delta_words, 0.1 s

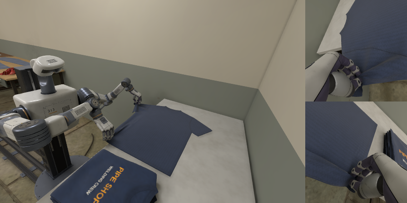R -232 588 689, 0 100 1, 88 1 -47, 0, tips 19 45 122, 25 59 126, 4 58 126, -12 52 122, -28 54 109. L -103 584 1175, -1 100 0, -100 -1 -7, 0, tips 18 -47 121, 22 -62 126, 5 -56 125, -13 -53 122, -28 -54 109. Base. Camera 615, 4 42 90, 100 -8 0

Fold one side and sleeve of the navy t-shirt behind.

R left 12 away 3 tipaway 0t503534479i494477489m500487494r500500500l500500500 L left 13 away 2 tipaway 0t503468480i498526489m500510495r500500500l500500500
